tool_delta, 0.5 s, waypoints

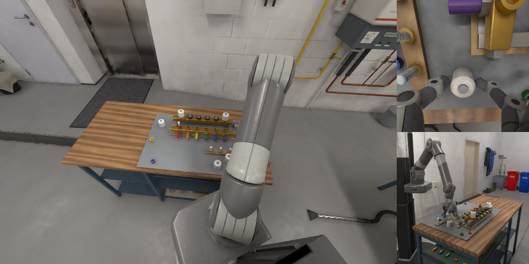R 293 814 593, 0 100 2, 19 -2 98, 48, tips 0 -37 176, 30 123 157, 0 34 178, -30 121 161. Base. Head -22 51. Camera 861, 0 77 63, 100 0 0

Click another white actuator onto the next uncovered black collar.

R500500495500500500474t500519496i500494505m500472492r500500499 B500500500
